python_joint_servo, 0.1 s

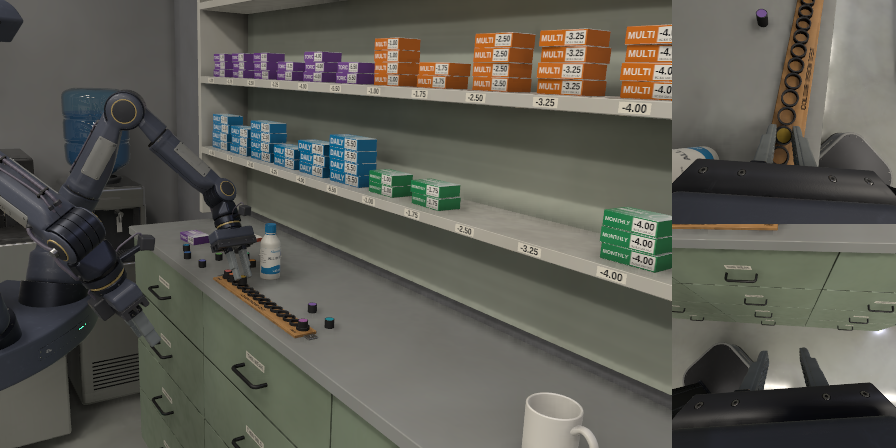R joints 13 16 -4 101 13 46 103, 489 -276 95, 32 38 -87, 76 -65 0, 42. L joints -20 30 -45 104 47 42 83, 517 248 44, 38 -36 -86, -69 -73 0, 21. Torso joints 522. Camera 941 -1275 548, -12 97 -23, 99 13 4
right.servo_j([0.223, 0.274, -0.069, 1.770, 0.232, 0.809, 1.798])
right.gripper.move(0.042)
left.servo_j([-0.356, 0.519, -0.786, 1.817, 0.822, 0.725, 1.445])
left.gripper.move(0.021)
torso.move(0.522)

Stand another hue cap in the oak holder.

left.servo_j([-0.331, 0.535, -0.767, 1.821, 0.845, 0.711, 1.416])
left.gripper.move(0.042)
